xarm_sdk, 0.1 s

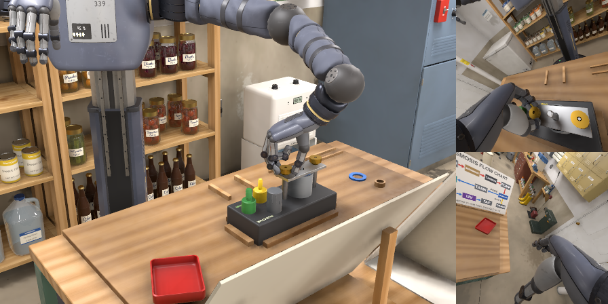R 507 -5 1224, 0 0 -100, 100 0 0, 96, tips 15 -12 123, 21 106 124, 4 106 125, -13 107 122, -28 104 102. L 519 458 979, 0 0 -100, 34 94 0, 21, tips 15 -28 125, 24 -64 126, 7 -64 126, -10 -40 66, -21 -39 59. Base. Camera 1510 294 1445, -92 4 -40, 4 100 0
right.set_servo_cartesian([506.7, -4.9, 1224.1, -179.9, 0.0, 90.0])
right.set_gripper_position(850)
right.move_thumb(15.0, -12.1, 123.1)
right.move_index(21.1, 105.7, 124.2)
right.move_middle(4.0, 106.3, 125.3)
right.move_ring(-12.5, 106.7, 121.6)
right.move_little(-28.1, 104.4, 102.2)
left.set_servo_cartesian([519.0, 457.7, 978.5, -179.8, -0.1, 160.0])
left.set_gripper_position(184)
left.move_thumb(14.6, -28.3, 124.9)
left.move_index(24.2, -64.5, 125.5)
left.move_middle(6.7, -63.7, 126.0)
left.move_ring(-9.9, -39.9, 66.2)
left.move_little(-21.4, -38.8, 59.3)
base.move(0.0, 0.0, 0.0)

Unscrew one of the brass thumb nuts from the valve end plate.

right.set_servo_cartesian([506.9, -4.9, 1224.1, -179.9, 0.0, 90.0])
right.move_thumb(14.9, -12.0, 123.1)
left.set_servo_cartesian([518.6, 458.5, 978.2, -180.2, 0.2, 177.0])
left.set_gripper_position(30)
left.move_thumb(16.6, -46.3, 118.9)
left.move_index(22.2, -57.5, 122.5)
left.move_middle(5.7, -55.7, 122.0)
left.move_ring(-9.9, -39.9, 63.2)
left.move_little(-20.4, -38.8, 56.3)
base.move(-0.1, 0.0, 0.0)
